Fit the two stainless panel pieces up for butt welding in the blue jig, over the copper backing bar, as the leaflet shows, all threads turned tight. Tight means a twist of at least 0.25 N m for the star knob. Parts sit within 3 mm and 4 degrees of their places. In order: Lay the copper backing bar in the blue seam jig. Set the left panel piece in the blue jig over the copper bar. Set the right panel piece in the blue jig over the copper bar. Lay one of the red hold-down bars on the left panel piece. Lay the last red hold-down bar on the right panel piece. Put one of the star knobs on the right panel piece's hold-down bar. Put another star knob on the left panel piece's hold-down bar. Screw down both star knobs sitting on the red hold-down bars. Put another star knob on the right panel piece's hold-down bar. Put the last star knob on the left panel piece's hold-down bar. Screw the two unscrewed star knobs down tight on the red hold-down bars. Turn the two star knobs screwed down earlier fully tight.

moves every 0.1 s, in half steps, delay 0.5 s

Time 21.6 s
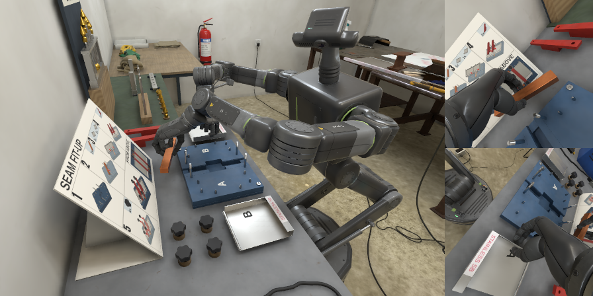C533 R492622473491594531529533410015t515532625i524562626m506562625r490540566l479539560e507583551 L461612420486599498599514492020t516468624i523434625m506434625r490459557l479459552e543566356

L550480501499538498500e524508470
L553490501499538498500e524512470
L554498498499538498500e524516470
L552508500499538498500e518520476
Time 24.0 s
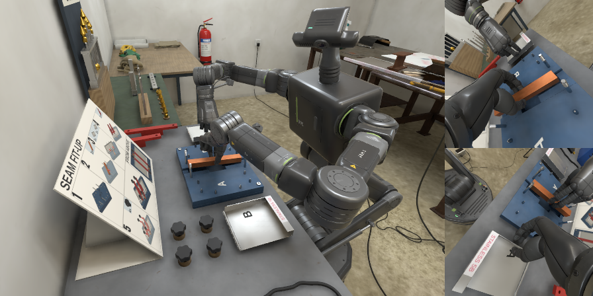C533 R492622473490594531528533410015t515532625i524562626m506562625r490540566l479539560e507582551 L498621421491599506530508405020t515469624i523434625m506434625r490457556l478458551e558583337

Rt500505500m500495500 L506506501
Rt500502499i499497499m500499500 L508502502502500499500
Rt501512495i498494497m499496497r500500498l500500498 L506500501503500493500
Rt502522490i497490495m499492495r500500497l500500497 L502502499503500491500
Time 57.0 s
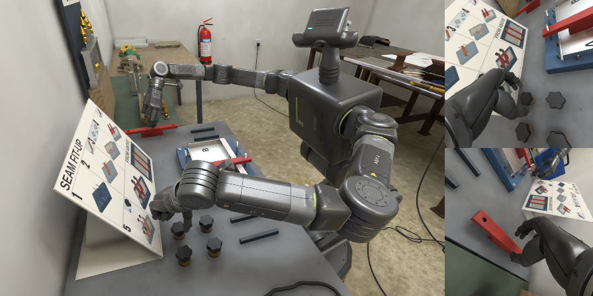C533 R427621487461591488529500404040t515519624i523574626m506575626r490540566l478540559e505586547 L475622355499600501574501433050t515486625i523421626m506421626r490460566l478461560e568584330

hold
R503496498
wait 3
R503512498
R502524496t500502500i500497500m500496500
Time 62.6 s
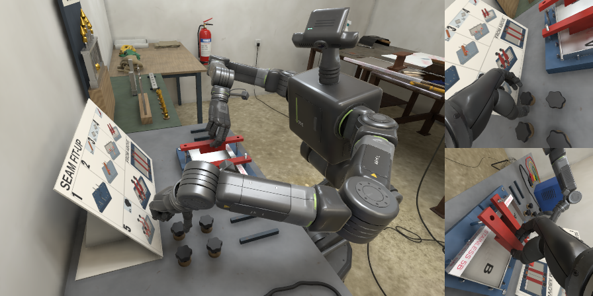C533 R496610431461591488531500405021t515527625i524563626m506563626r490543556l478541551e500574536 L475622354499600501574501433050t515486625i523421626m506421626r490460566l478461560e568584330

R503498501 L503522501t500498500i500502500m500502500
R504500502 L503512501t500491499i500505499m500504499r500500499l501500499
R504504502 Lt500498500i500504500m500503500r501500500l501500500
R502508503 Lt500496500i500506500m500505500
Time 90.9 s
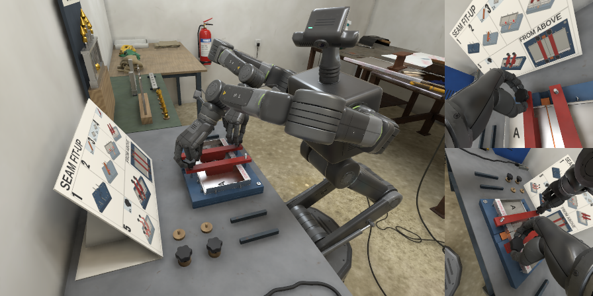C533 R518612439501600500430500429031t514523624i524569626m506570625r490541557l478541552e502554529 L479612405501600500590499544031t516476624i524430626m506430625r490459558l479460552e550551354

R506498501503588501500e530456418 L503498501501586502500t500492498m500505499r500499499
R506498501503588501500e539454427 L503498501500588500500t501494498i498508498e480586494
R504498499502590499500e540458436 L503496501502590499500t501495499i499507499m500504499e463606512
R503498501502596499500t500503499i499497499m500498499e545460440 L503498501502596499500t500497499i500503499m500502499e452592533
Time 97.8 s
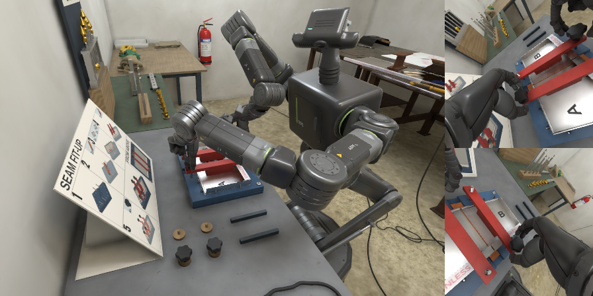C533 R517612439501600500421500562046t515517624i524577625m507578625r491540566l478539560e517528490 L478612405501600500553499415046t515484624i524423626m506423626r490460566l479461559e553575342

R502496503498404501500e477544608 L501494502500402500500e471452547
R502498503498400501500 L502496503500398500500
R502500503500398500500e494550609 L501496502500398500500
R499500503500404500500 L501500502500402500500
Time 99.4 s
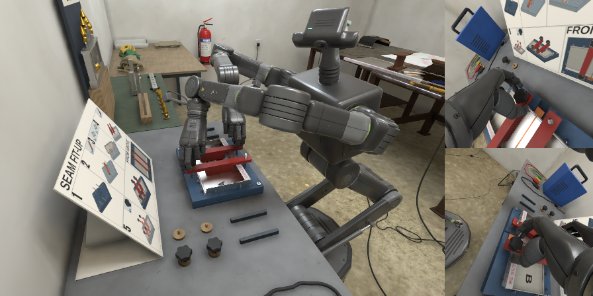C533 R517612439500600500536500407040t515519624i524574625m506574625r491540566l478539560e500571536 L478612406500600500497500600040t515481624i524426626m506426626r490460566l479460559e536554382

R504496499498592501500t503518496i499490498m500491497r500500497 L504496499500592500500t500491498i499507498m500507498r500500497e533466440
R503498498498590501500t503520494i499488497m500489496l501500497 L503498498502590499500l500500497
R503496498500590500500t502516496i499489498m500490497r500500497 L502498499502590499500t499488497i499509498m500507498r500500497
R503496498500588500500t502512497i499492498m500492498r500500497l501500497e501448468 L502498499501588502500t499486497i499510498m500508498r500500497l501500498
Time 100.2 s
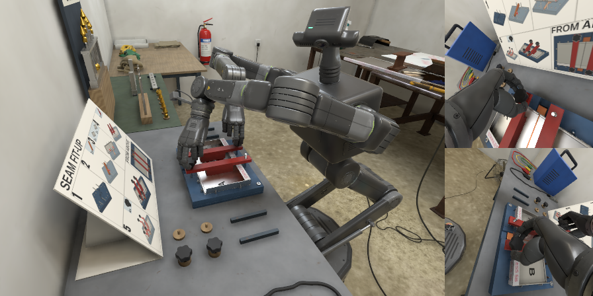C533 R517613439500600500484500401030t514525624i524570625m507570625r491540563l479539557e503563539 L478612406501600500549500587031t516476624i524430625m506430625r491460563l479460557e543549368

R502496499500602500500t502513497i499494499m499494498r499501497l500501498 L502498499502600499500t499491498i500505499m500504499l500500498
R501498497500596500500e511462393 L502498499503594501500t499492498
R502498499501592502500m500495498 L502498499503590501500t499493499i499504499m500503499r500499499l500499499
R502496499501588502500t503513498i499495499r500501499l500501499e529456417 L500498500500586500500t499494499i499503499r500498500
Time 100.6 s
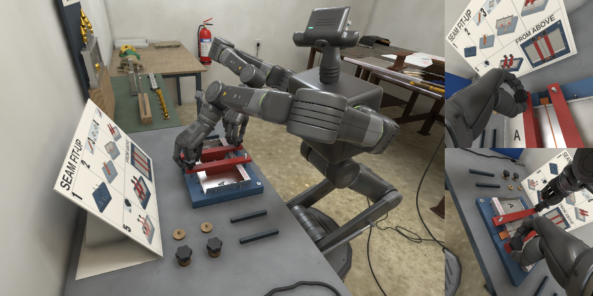C533 R517613439501600500427501432030t515524624i524569625m507569625r491540560l479539554e502551525 L478612406500600500592500538030t515476624i524431626m507430625r491460559l479460554e552552352

R500498500502588499500t503512498e533460426 L500498500500588500500e484572494
R500498500502590499500r500502499l500501499e532466436 L500498500500588500500e469594508
R500498500500596500500t502507499i500497500m500497500r500501500e537466440 L500498500502594499500t499496500i500502500m500501500e456590528
R500498500500604500500t500501500i500499500m500499500r500499500l500499500e542464447 L500498500501602497500t499500500i500501500m500501500r500501500
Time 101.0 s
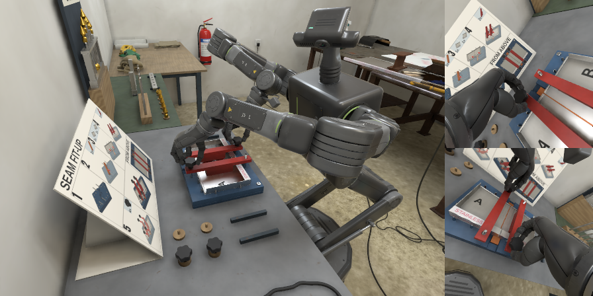C533 R517613439500600500400500496030t514523624i524569625m506568625r490541557l479540552e504542503 L478612406500600500595500469031t515477624i524432626m507430625r490459557l479460552e557562341

R500498500499592498500t500499500i500501500m500501500l500499501 L501498502502590499500t499501500i500499500m500499500
R500498500499554498500t501499500i500502500m500502500 L502498503502554499500t499502500m500499500
R503498501499502498500t502499500i500503500m500502500 L502500503499504498500t500503500i500499500m500497500
R506498501499446498500t501498500i500503500m500503500 L504498502499446498500t500503500i500498500m500497500
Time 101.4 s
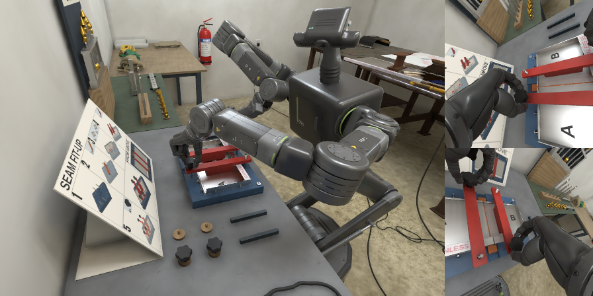C533 R517613439500600501418499557031t514523624i524569625m506568625r490542556l478541551e512534489 L478612406500600499558500418032t516477625i524431625m507430625r490457557l478459552e552578343

R506498501499410498500t501494500i500506500m500506500r500500503l501500502 L504496499500410500500t500505500i500493500m500494500r500500502l500501502
R504498502500402500500t501495500r500499504l501500503e491494549 L504496502500400500500l500501504e546472453
R501498502500406500500t501497500r500501505l501499503 L501498504500406500500t500502500r500501506l500501503
R499498503500410500500r500500505l500499505 L501498504500408500500r500501504l501502503
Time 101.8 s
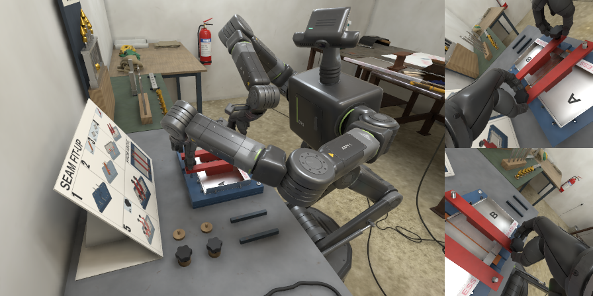C533 R517612439499600500455499589035t513521624i524570625m506571626r490541557l478540552e515532484 L478612405500600500511500401035t515479625i524429626m507429626r490458557l478459552e546581349

R499500503499410498500r500500504e481514577 L501498502500410500500r500500504l501502503
R501498502500408500500r500499503l500500504 L502498503501408502500r500500502
R504498502500404500500r500500502 L501498504500402500500r500500502
R502498503500400500500t500501500e480546613 L499496503500396500500r500500502l500500501
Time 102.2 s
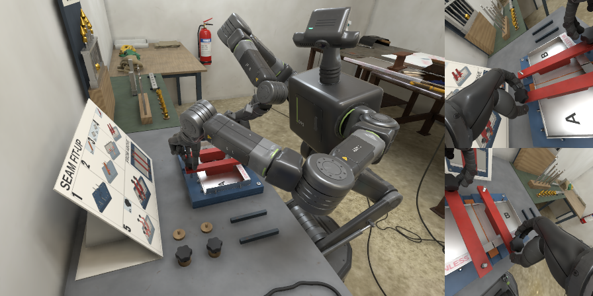C533 R517612439500600500412500547046t515516624i524576625m506576626r490540560l478540554e513531494 L478612405500600499566499425046t515484625i524423626m507423626r490458559l478460554e555576340

R499498503499398498500r500500501 L499496503500396500500r500500502
R501498502499396498500e494560611 L501496502500396500500l500499501
R501498502498404501500 L501498502500402500500l500499501
R501498502498412501500 L503498501497410499500
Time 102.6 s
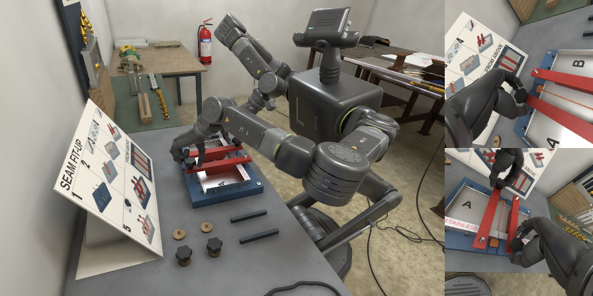C533 R517612439500600500402500482046t515516624i524577625m506577626r490540565l478539559e509535512 L479613405500600500598500482046t515484625i524422626m507423626r490459564l479462558e554568343

R502498499499418498500 L504500499499416498500e461486573
R499498498499420498500 L503498501499418498500e472464575
R501498497500422500500e479570511 L502496499500422500500e480456575
R502498499500420500500t500504500i500497500m500496500e465598494 L502498499500420500500t500496500i500504500m500504500e483458580
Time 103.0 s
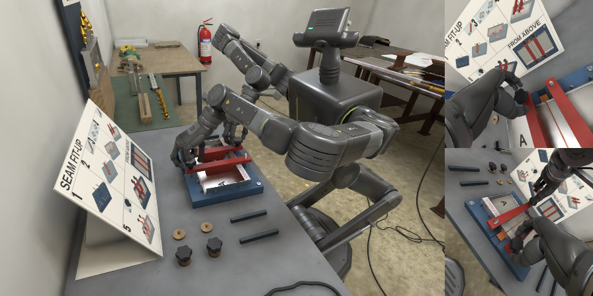C533 R517612439500600501440501420046t515516624i524577625m506577626r490540566l478539560e507546533 L478612406500600501585500553046t515484625i524422626m507423626r490459566l479461559e545563355

R502498499500410500500t500505500i500495500m500494500e460614471 L502496499500410500500t500494500i500506500m500506500e479478581
R503500501498404501500t500505500i500495500e464596452 L503496501500406500500i500506500
R502498499498434501500t500504500i500495500m500495500 L502498499500436500500t500495500i500506500m500506500
R503498498500474500500t500504500i500496500m500499500 L503498498500476500500t500498499i499502499m499502499
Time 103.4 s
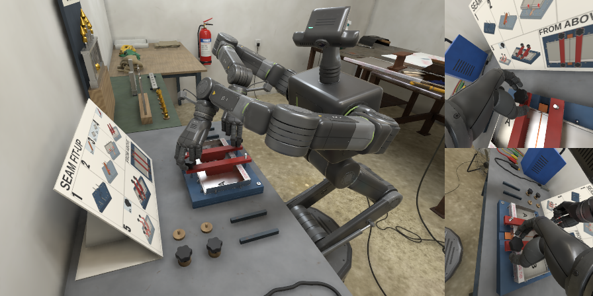C533 R517613439500600500494500400046t515516624i524577625m506577626r490540566l478539560e505558540 L478612406500600500539500592046t515484625i524422626m507423626r490459566l478461559e538557370

Rt500502499i499498499m500498499 Lt501491498i499505499m499505498r500500498l500500499
Rt501508498i499496499m500496498r500500498l501500498 Lt501486496i499506498m499506497r500500497l501500497
Rt502514497i499494499m500493498r500500497 L503498501t501483496i499508498m500507498
Rt502516496i499492498m500492497l501500497 Lt501483496i499509498m500508498r500500497l501499497
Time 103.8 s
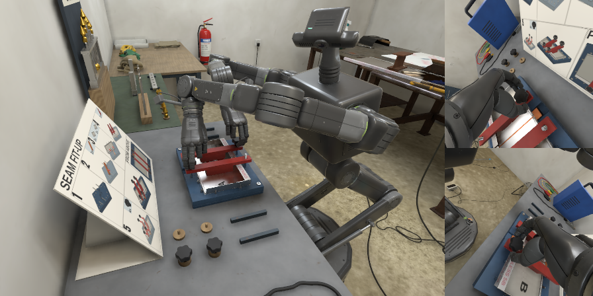C533 R517612439501600500554499416036t515521624i524572625m506572626r490540566l478539560e498576533 L478612406500600500477500597036t515478625i524428626m507427626r490459566l478461559e534557384

Rr500500497 Lt500483496i499511498m500509498r500500497
R504496499t502512497i499494498m500494498r500500497l501500498 L505498497l500500498
Rt502510498i500495499m500495498r500500497l500500498 Lt500484496i499510498r500500497l500500498
Rr500500497l500500498 Lt500485496i499508498m500507498l500500498
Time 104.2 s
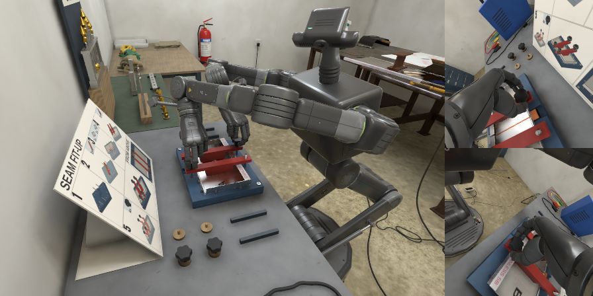C533 R517612439501600500558500419032t515523624i523570625m506570625r490540565l479539559e498576533 L478612406500600500473500596031t516476624i524430625m506430625r490459564l479461557e534557385

Rt502513497i499494499m500493498l500500498 Lt500487497i499507498m500505498r500500497l500499498
Rt502515497i499493499r500501497l500501498 Lt500493498i499504499m500503499r500499497l500499498
R504496499500518500500l500501498 L504496499500518500500m500502499
R504496499501554502500t503516496i499491498m500491497l500501498 L504496499500556500500l500499499e519466471
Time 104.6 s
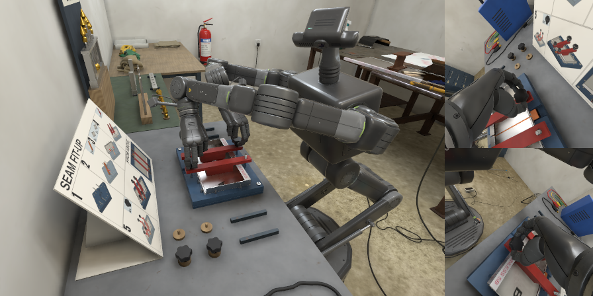C533 R517612439501600500558500419031t514524624i523570625m506569625r490540561l479540556e498576533 L478612406500600500473500596030t515476624i524431625m506431625r490460561l479460555e534557384

R506496501501584502500t503515496r499501499e524452544 L505498497500584500500t499491498i499505499m500503499r499499499
R506496501498594501500t503512497i499493498m500493498l500501499 L505496497500592500500t499489498i499506499m500505499
R504496499498592501500m500492498r499501499l500501499 L503498498500590500500t499487498i499507499r499499499
R504496499500588500500i499493499r500501499 L503498498500588500500t499484496i499509498m500506498r500499499
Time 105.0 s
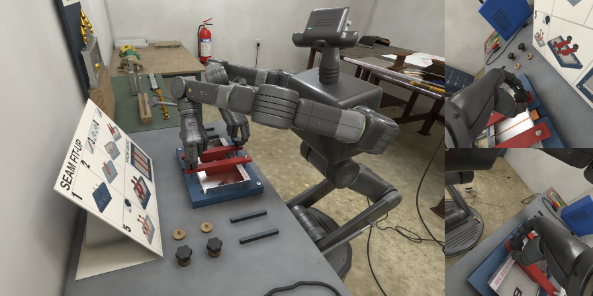C533 R517612439501600500557500418031t514524624i523570625m506569625r491540558l479540553e498575534 L478612405500600500474500597031t515477624i524430625m506430625r490459557l479459552e535556383

R504496499500588500500r500502499e504444473 L503498498502588499500t499483496m500507498
R503496498500588500500 L503498498503588501500t498486496i499508498m500506498
R503496498501596502500t503511498e494436428 L503498498501596502500t498487497
R503496498501602502500t503510498m499493498 L503498498501602502500t498488497i499507498m500505498
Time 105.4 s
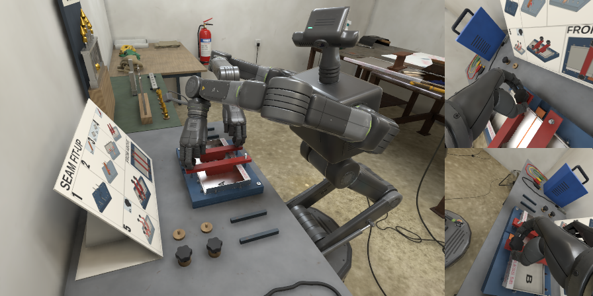C533 R517612439500600500504500400030t514525624i524570625m506570625r490541557l478541552e503566540 L478612405500600499531500595031t516476624i524430625m506431625r490458556l478458551e541550372

R503496498501602502500t503509498i500494498e499438388 L503498498500600500500t499489498e542532429
R504496499501602502500m500494498 L502498499502600499500
R504496499501598502500i500495499 L502498499502598499500t499488497i499508498
R503496498503592501500t502510498e512468401 L502498499503590501500
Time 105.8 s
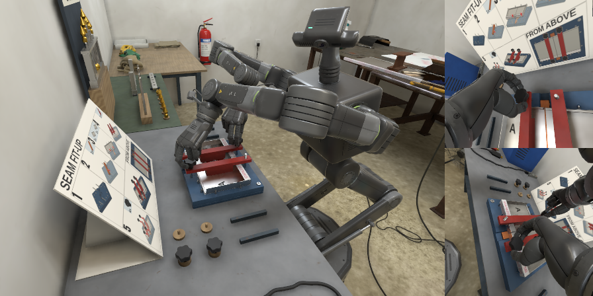C533 R517612439501600500443500418031t514525624i524570626m506570625r490543556l478542551e503555531 L478612405500600500582500557030t515475624i524430625m506430625r490457556l478458551e549551356

R502496499503588501500t502512498i499493499m500493498e529456412 L502498499501586502500
R502496499501588502500e534456423 L502496499501588502500e489568490
R503496501500590500500t502511498i499494499m500494498e537460433 L500496500502588499500t501487497m500507498e472592504
R503498501500594500500t502507499i499496499m500496499e545458437 L500498500502592499500t500492498i499506499m500505499e459594524
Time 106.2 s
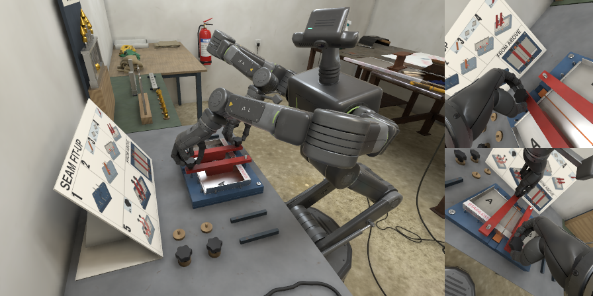C533 R517612439500600499403500476031t515524624i524570625m506569625r490543556l478542551e503544509 L479612405501600499599499488031t515475624i524430625m506430625r490457556l478458551e557559343

R503498501500600500500t500501500i500499500m500499500e544464443 L503498501500600500500t500498500i500501500m500501500
R502496499500596500500t500499500i500501500m500501500 L503498501500598500500t500501500i500499500m500499500
R500496500500560500500t500498500i500501500m500501500 L502498503500562500500t500502500i500499500m500499500
R501498502500510500500t501498500i500502500m500501500e505498492 L502498503500512500500t500502500i500498500m500498500
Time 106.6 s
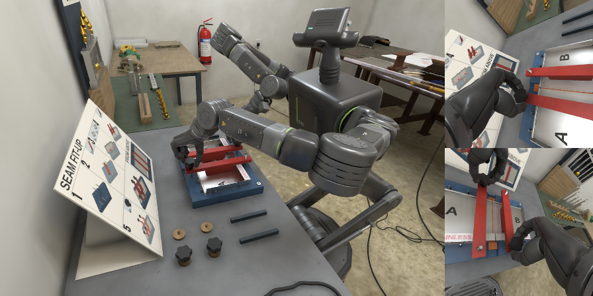C533 R517612439500600500408500539031t515524624i524570625m506569625r490543556l478542551e510536493 L479612405500600499573500431031t514475624i524430625m506429625r490457556l478458551e555572341

R504498502500454500500t501498500i500503500m500502500 L503498501498454501500t500502500i500497500m500497500
R504498502500414500500t500494500i500506500m500507500r500499502l500499501 L503498498498414501500t500506500i500495500m500495500r500501502l500501501
R502498503500402500500t500495500r500496503l501497503 L503498501500402500500t500505500r500503503l500502504
R499498503500404500500m500504500r500499505l500499504 L501498504501406502500r500502506l500501503e534466468
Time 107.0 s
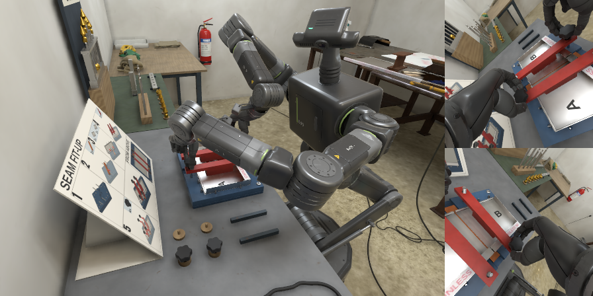C533 R517612439500600500453500588034t514522625i525571626m506571626r490543556l478542551e515532484 L479612405501600500514500401033t514477624i524428625m506428625r490457556l478458551e546581349

R499498503500408500500i499501500r500499503l500499503 L501498504501408502500t501501500r500501504l501501505
R501498502500410500500r500501505l500501504e483508573 L501496502500408500500t501501500r500500503l501501504
R501498502500410500500l501499504 L501496502500408500500r500500502l501501504e493472512
R502498503498404501500r500501503l501499504 L501496504500404500500r500500502l500500502
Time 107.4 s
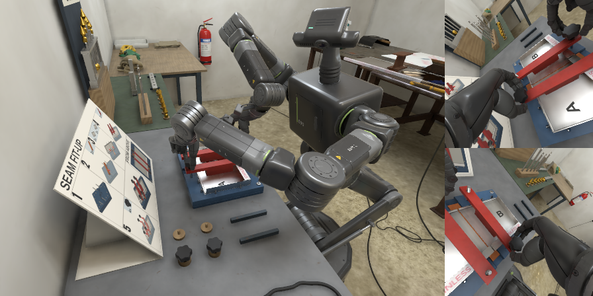C533 R518612439500600500424500565042t515518625i524575626m506575626r490542557l478541551e515530490 L479612405500600499549499413042t514481624i524424625m506424625r490458557l478459552e553579342

R502498503498398501500r500500502 L501498504500398500500r500500502l500500502
R502498503500398500500e483556616 L499498503500396500500r500500502
R501498502500396500500 L501498502500394500500r500500502e449472569
R501498502500402500500r500499501 L501498502500400500500
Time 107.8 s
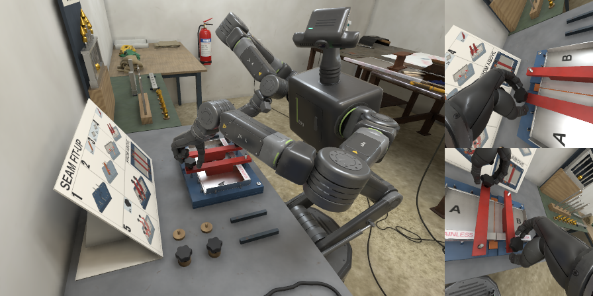C533 R517612439500600500400500504047t515516624i524577626m506578626r490541562l478540556e511532505 L479612405500600500592500462045t515483624i524423625m506423625r490460562l479461557e556571340

R501498502499412498500 L503496501497408499500
R500498500499418498500e499546550 L503498501499416498500e461480573
R499498498499420498500 L503500501499420498500e471464573
R501498497498420501500e482566516 L503498498500420500500e478454576
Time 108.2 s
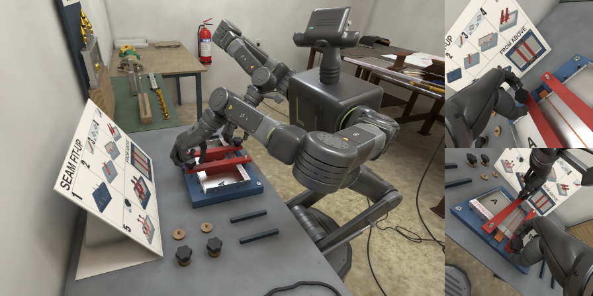C533 R518612439500600501423500436047t515516624i523577626m506578626r490541565l479539559e507543528 L479613405500600500594500533046t515484624i524423625m506423625r490460565l478461560e548566350

R502498499498420501500t500503500i500497500m500497500e467594500 L504498499500420500500t500498500i500502500m500502500e483456580
R503500501500414500500t500505500i500495500m500494500e464596481 L502496499500414500500t500495500i500505500m500505500e481472581
R503500501500406500500t500505500i500495500m500494500 L500496500500406500500
R503498498500424500500t500505500i500494500m500494500 L502496499500426500500t500496500i500505500m500505500
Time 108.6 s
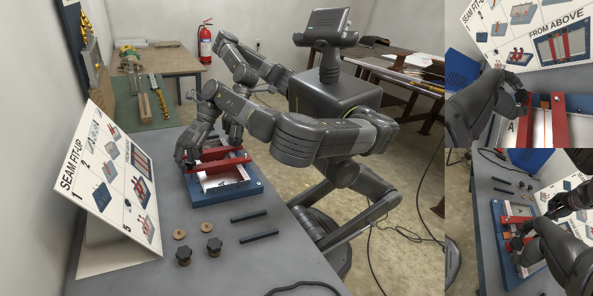C533 R517612439500600501477501403047t515516624i523577626m506578626r490540566l479539559e507553539 L478612405500600500555500584046t515484624i524423625m506423625r490460566l479461560e540561365

R502496496498464501500t500504500i500495500m500496499 L504498499500466500500t500496500i500505500m500505500
R503498498501516502500t500500499i500499500m500498499 L506498498500518500500
R503498501501566502500t500506499i500497499m500497499r500500499l500500499e524450537 L504498499500566500500t500499500i499500500m500501500e520476461
R503498501501590502500t501512497i499495498m500494498r500500497l501500498e539404542 L503496498500592500500t500489498i499505499m500504498r500500499l500500498
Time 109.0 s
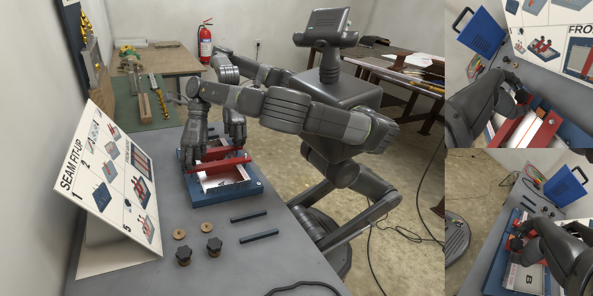C533 R517612439501600500536500407040t515519625i523574626m506574626r490540566l479539559e500570536 L478612405500600500497500600040t515481624i524426625m506426625r490460566l479461560e535556381

R503496501498588501500t502518496i499491498m499491497l501500497 L502496499500588500500t501480495i499510498m500508497r500500497l501500497
R502496499498584501500m499490497r500500497e530426506 L502498499502582499500t501480495i499512497m500508497
R502498499500580500500i499491498m499489496r500500497l501500497 L500498500502580499500i499512497m500509497r500500497l501499497
R502496499500580500500t502512497i499492498m500490497r500500497e516440473 L502498499501580502500t500484496m500508498r500500497e534496435
